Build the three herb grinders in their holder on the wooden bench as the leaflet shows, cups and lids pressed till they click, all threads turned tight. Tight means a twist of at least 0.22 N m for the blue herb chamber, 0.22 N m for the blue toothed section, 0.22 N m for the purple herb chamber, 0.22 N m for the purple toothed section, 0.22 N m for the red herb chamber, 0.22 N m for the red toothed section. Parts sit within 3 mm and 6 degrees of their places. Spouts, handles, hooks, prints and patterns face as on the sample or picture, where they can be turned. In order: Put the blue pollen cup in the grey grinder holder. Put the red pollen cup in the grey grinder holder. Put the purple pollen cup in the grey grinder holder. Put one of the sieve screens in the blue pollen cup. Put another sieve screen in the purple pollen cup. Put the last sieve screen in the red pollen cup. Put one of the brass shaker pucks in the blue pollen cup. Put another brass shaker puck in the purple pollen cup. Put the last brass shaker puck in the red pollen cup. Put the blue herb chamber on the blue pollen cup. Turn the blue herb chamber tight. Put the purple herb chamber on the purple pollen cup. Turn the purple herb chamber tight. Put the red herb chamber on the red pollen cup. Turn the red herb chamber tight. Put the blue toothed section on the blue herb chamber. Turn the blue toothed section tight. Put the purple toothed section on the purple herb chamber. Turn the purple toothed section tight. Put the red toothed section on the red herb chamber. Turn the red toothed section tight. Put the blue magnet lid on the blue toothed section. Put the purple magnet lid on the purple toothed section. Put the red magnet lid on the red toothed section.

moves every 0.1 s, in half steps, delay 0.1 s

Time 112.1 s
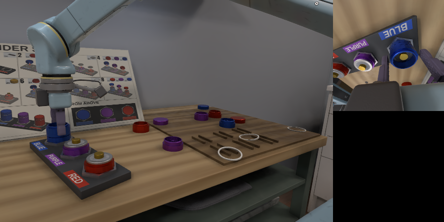C512 R440539373500600500432500574062e512457351

R514500523500396500500
R507502526500398502500
R503500527500402502500
R499500524500410502500
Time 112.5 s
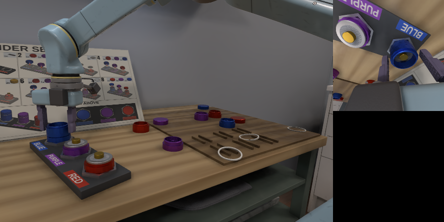C512 R443539378500600500400500506062e516457359

R493500517500424500500
R492500511500452500500
R493502503500482500460
R496500499500498500460
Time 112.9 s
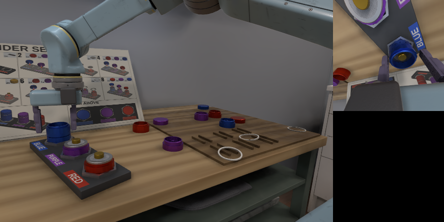C512 R442539381500600500408500460062e516461362

R498500498500500500460
R498500500500500500460
R500500500500500500490
R500500500500500500490
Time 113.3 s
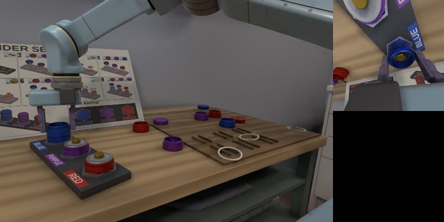C512 R441539381500600500408500460051e516462362

R500500500500500500490
hold
hold
R503500494500528500500
R504500489500556500500
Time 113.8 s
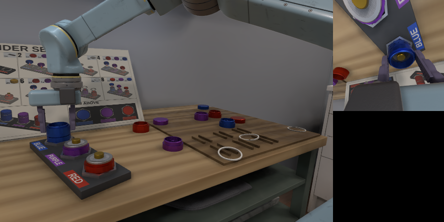C512 R441539381500600500407500462051e516462362

R503502482500578500500
R500502480500592498500
R496502479498598498500
R492502480498600498500
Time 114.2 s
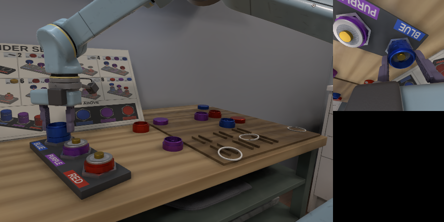C512 R442539377500600500402500522051e515459359

R487502481500606498500
R483502484498610498500
R480502488498608498500
R477502491498608498500
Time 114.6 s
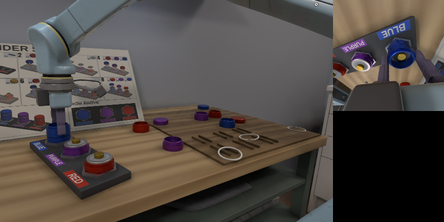C512 R439539373499600501448499585051e512457352

R476502497496610497500
R475504503496612497500
R476504510498614500500
R477504516498614500500
